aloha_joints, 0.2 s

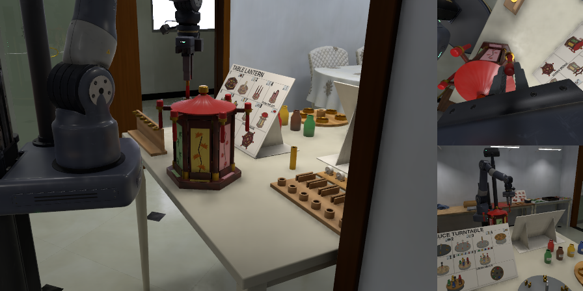R joints -50 23 89 1 68 71, 324 322 287, -1 1 -100, 36 93 0, 18. Torso joints 541. Base. Camera 216 -892 483, 16 93 -33, 99 -16 1
[-0.876, 0.402, 1.549, 0.015, 1.190, 1.236, 0.17, 0.541, 0.000, 0.000, 0.000]

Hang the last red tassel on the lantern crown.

[-0.876, 0.425, 1.577, 0.015, 1.139, 1.235, 0.09, 0.541, 0.000, 0.000, 0.000]
